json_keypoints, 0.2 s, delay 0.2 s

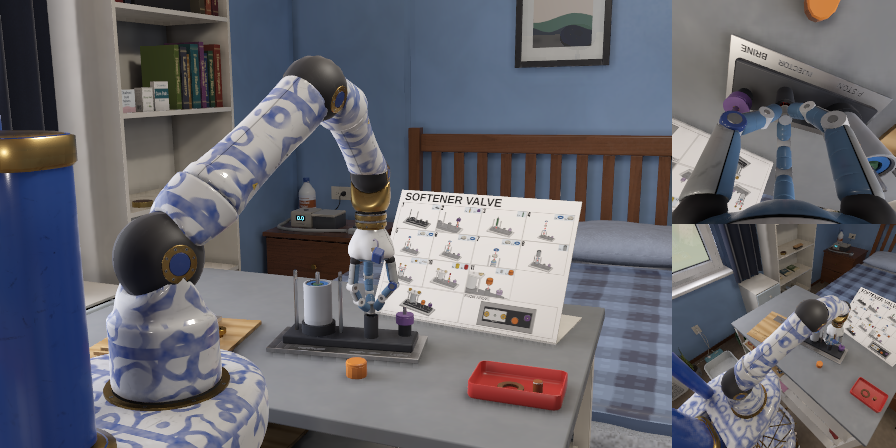R 598 -67 99, 0 0 -100, 0 100 0, 11, tips 0 -11 146, 12 7 146, -13 7 146. Base. Camera -643 -573 510, 89 42 -19, 42 -91 -2
{"arm": {"points": [597.7, -67.1, 218.8, 597.9, -82.4, 98.8, 597.9, -51.9, 98.8], "thumb": [0.0, -11.5, 146.1], "index": [11.7, 6.7, 146.5], "middle": [-12.9, 7.3, 146.2]}, "base": [0.0, 0.0, 0.000]}

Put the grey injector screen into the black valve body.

{"arm": {"points": [597.7, -67.0, 210.8, 597.8, -77.1, 90.8, 597.8, -57.1, 90.8], "thumb": [0.0, -3.8, 142.4], "index": [1.1, 1.0, 140.6], "middle": [-2.5, 1.7, 140.4]}}
